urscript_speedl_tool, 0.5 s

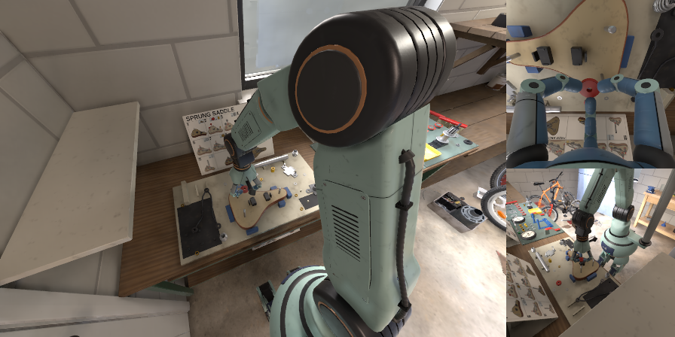R -36 575 364, 0 100 1, -99 0 14, 25, tips 0 -22 132, 17 10 132, -17 10 132. Base. Head -22 51. Camera 709, 0 77 63, 100 0 0

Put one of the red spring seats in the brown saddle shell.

speedl(in_tool([0.142, -0.020, -0.003, 0.00, 0.00, 0.00]), a=5)
rq_move(237)
set_thumb([0.000, 0.000, 0.000])
set_index([0.002, 0.000, 0.000])
set_middle([0.000, -0.002, -0.001])
set_base([0.000, 0.000, 0.000])
set_head([0.00, 0.00])
